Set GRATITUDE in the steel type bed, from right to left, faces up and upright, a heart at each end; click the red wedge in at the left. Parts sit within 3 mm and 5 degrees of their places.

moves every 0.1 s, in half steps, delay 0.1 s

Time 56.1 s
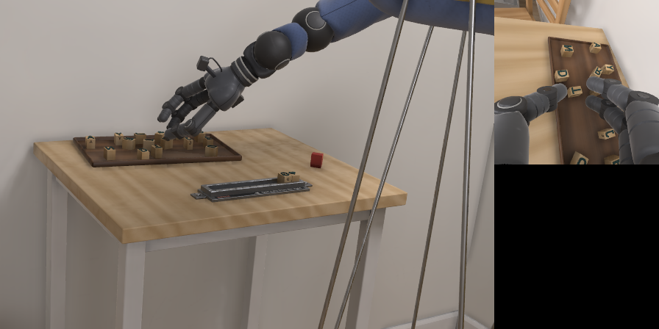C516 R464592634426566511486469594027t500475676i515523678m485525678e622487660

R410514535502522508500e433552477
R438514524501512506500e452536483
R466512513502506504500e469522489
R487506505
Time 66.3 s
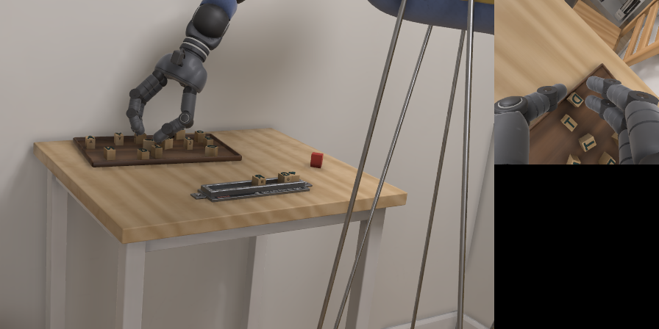C516 R454592626457580459413473540027t500475677i515524678m485524678e587471668

R415502536482558521500e516558480
R418504537480556522500e509564475
R423508534484544520500e495560473
R432510530488530516500e482548475
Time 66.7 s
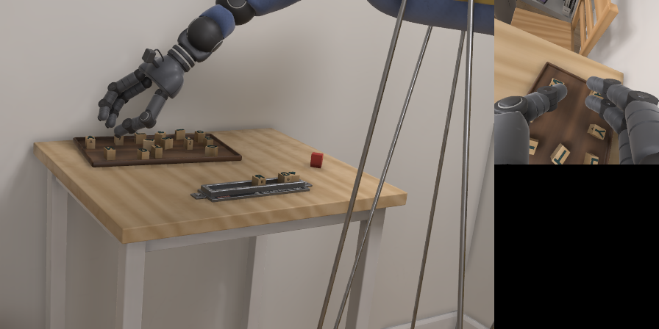C516 R435592635433569473441472575027t500475677i515524678m485524678e590482664

R450508520492516511500
R469508510497508506500
R487504505
hold
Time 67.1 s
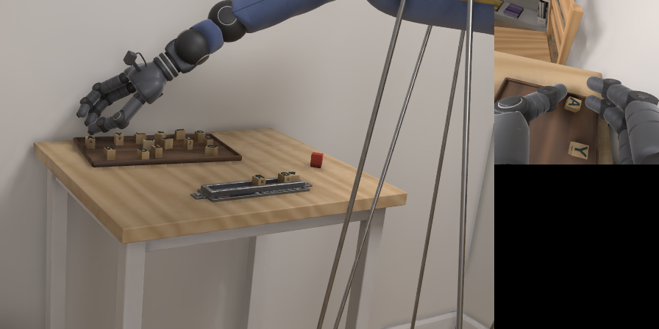C516 R424594641424562479454473585027t500475677i515524678m485524678e586489661

hold
hold
hold
hold
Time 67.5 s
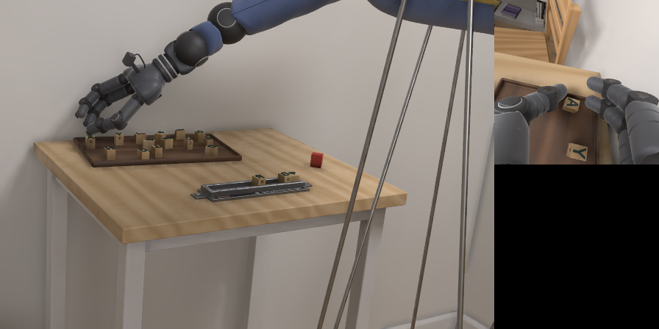C516 R423595641424561479455473585027t500475677i515524678m485524678e586489660

R500504500
R499512503
R498520501
R499526498
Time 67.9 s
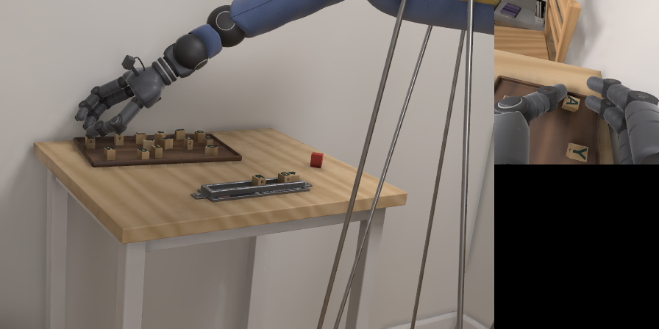C516 R423597642424561479455473585027t500475677i515524678m485524678e585490660

R502524499
R502516499
hold
R501502497
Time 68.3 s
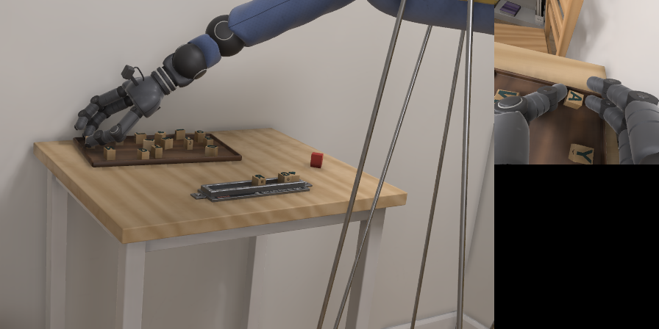C516 R423602642424561479455473585027t500475677i515524678m485524678e584493658

R501498497
hold
Rt500505500i500495500m500496500
Rt500506500i500494500
Rt500506500m500495500
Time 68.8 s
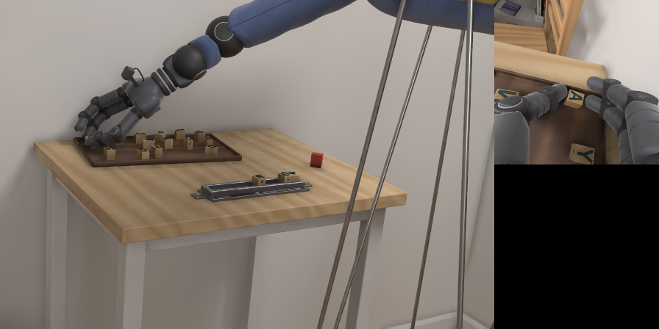C516 R423602642424561479455473585026t500475677i515523678m485524678e584493658

Rt500505500i500495500m500495500
Rt500502499i500499499m500499499
Rt500504498i500497499m500497499
Rt500507497i500496498m500494498
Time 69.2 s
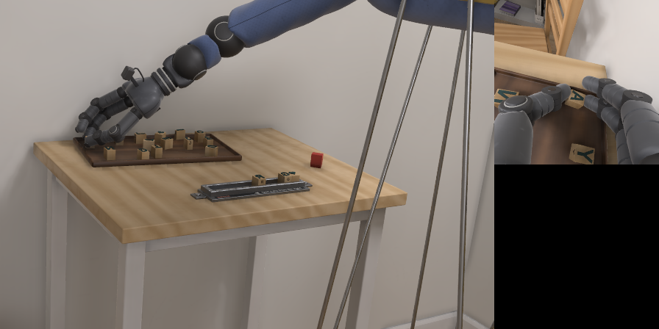C516 R423602642424561479455473585016t500480677i515517678m485521678e584493658

Rt500507497m500493498
R501494497t500507498i500496499m500492498
R501484497
R503472496m500491497e500484509
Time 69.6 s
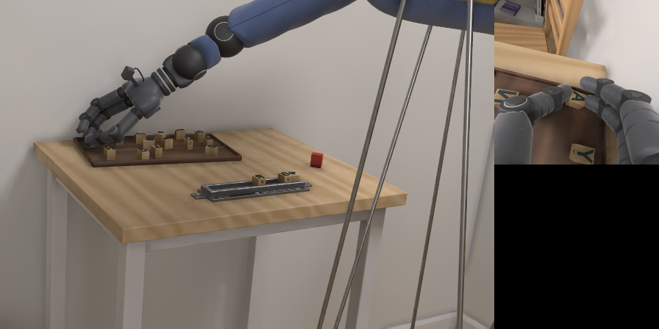C516 R423602642424561479455473585013t500482676i515513676m485522678e584493658

R515452490
R533436480502498499500i500499500m500490497
R565446465500494500500
R595470449500492500500e577472518
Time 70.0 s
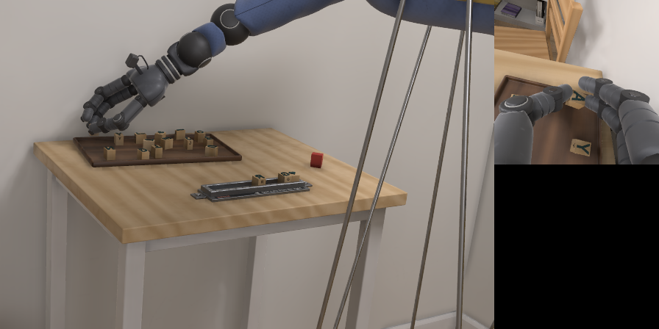C516 R426593640424562480455472585012t500483676i515512676m485522678e589488661

R614488441500490500500e584474514
R615494439498490501500e583476510
R615500436498490501500e581478507
R614498437498488501500
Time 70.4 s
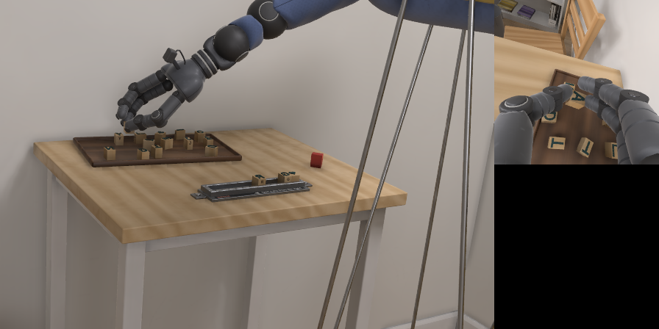C516 R448589628426562475450472582011t500483676i515511676m485522678e607482664

R615498439498488501500
R615498439500490500500
R616500438500490500500e572472498
R616500438498490501500e567466498
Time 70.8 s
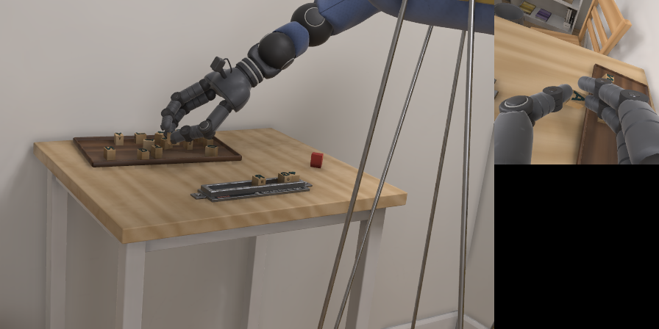C516 R473590615427562470444472578011t500483676i515511676m485522678e624477664

R612502438497488499500
R608508440497490499500
R594514447498492501500
R578518458500494500500
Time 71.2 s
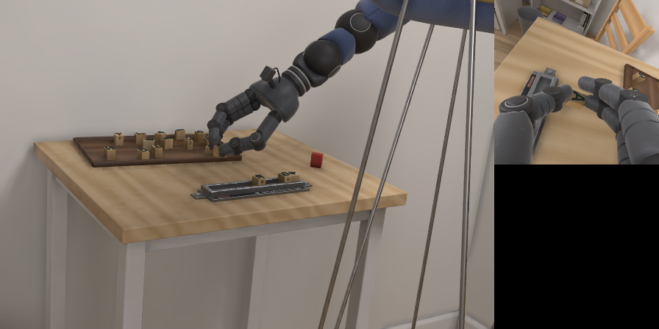C516 R497591601430562465439473574011t500483676i515511676m485522678e638471663

R551518473500496500500
R529514482
R512508489
hold
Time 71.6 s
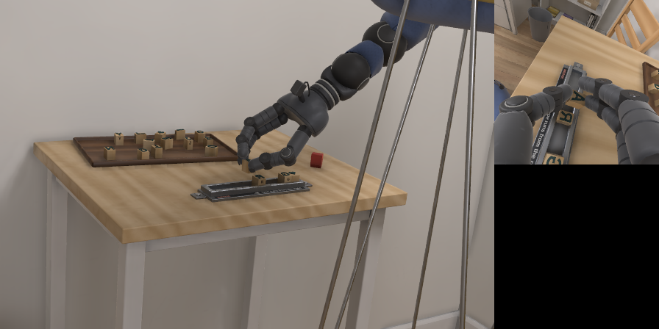C516 R509595595431562463437472572011t500483676i515511676m485522678e644470661

hold
hold
R501504497503500501500
R501510497508500502500
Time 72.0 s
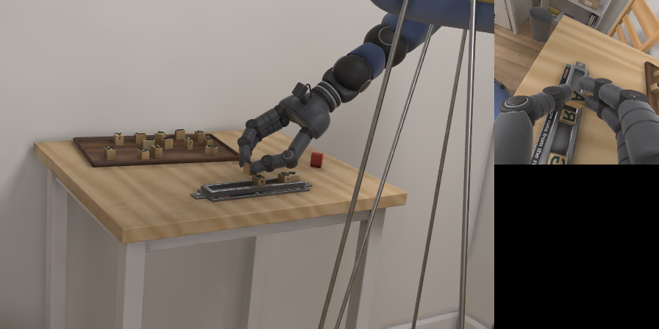C516 R509595594431562463437472572011t500483676i515511676m485522678e644470661

R503518496509500504500
R503522496509500504500e493512499
R504522498
R504518500
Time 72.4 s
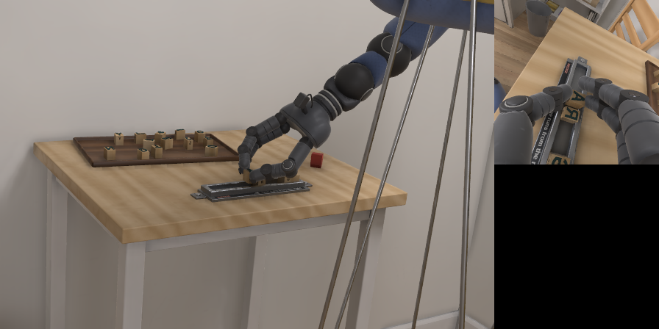C516 R509600594429562466437467570011t500482676i515511676m485522678e643473661

R509510504
R515502508
R521498509
R522498511
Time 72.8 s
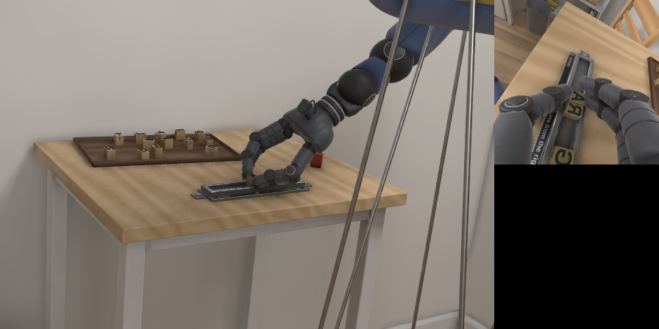C516 R512602596429562466437466570012t500482676i515511676m485521678e643473660

R521498509
R519498510
R519498510
R519498510
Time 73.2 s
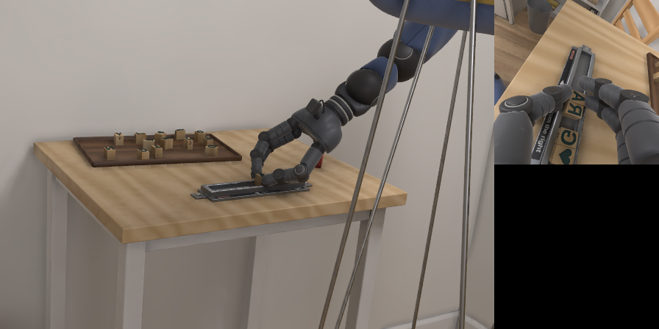C516 R516602598429562466437466570012t500482676i515511676m485521678e646471660

R518498508
R514498506m500489496
R507500501
R501502497
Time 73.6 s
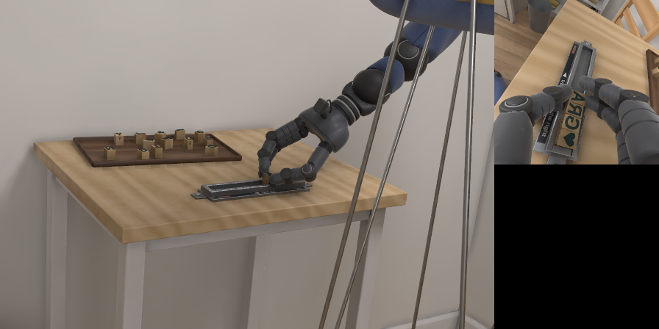C516 R520602600429562467437466570011t500482676i515511676m485521678e649468660

hold
hold
R501498497
hold
hold
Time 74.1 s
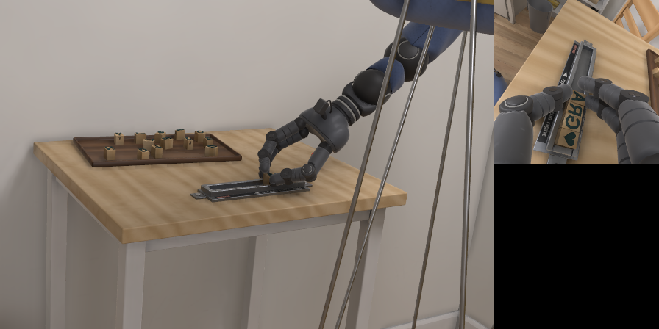C516 R520602600429562466437466570011t500483676i515511676m485521678e649468660

hold
R501498497
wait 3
Rt500503499m500492498
R499500498t500501500m500498500
Rt500499500i500501500m500501500
